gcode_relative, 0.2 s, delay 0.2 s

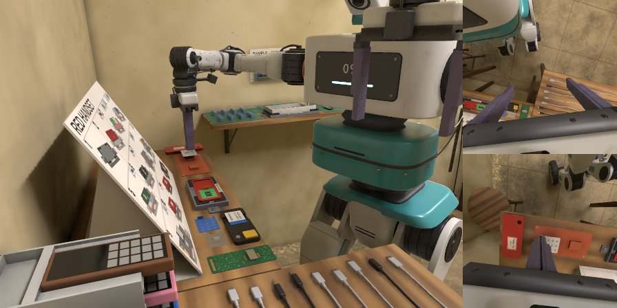R 317 -427 39, 0 0 -100, 39 92 0, 1. L 293 179 219, 0 0 -100, 0 100 0, 128. Base. Camera 819 423 358, -58 -74 -34, -78 62 -4

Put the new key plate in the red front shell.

T1 G91 G1 X0.0 Y0.0 Z0.0 A0.0 B0.0 C0.0 S0.0
